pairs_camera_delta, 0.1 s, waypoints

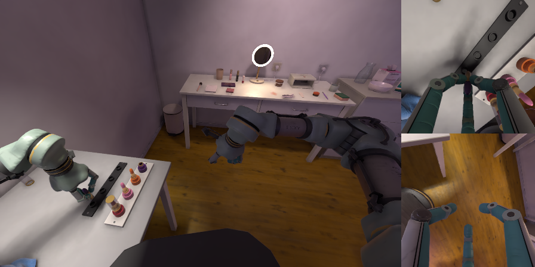R 82 87 580, -12 47 88, 83 -43 35, 49, tips 0 -33 146, 28 16 146, -28 17 146. L -400 208 537, -3 73 68, 51 -57 64, 7, tips 0 11 145, 11 -6 145, -10 -6 145. Base. Camera 586, 0 -77 -64

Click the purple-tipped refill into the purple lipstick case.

R: position x=+1 y=+0 z=+1 rotation rx=-0.2 ry=+0.0 rz=+0.0 grip=+1 thumb thumb_x=+0 thumb_y=+0 thumb_z=+0 index index_x=+1 index_y=+0 index_z=+0 middle middle_x=-1 middle_y=+0 middle_z=+0 | L: position x=+29 y=-48 z=+3 rotation rx=+8.5 ry=-1.9 rz=+2.3 grip=+20 thumb thumb_x=+0 thumb_y=-26 thumb_z=-18 index index_x=-33 index_y=+18 index_z=-29 middle middle_x=+32 middle_y=+19 middle_z=-29 | base forward=+0 left=+0 turn_left=+0.0
